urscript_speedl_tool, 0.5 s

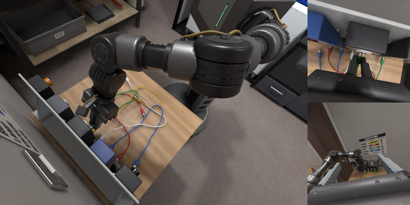R 25 154 675, -36 7 -93, -93 8 37, 110. L -123 560 221, -26 92 -29, -74 1 67, 14. Base. Camera 699, 12 86 49, 99 -14 0

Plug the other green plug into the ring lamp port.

speedl(in_tool([0.000, 0.000, 0.000, 0.00, 0.00, 0.00]), a=5) # right
rq_move(0) # right
speedl(in_tool([-0.008, -0.002, -0.006, 0.00, 0.00, 0.00]), a=5) # left
rq_move(254) # left
set_base([0.000, 0.000, 0.000])
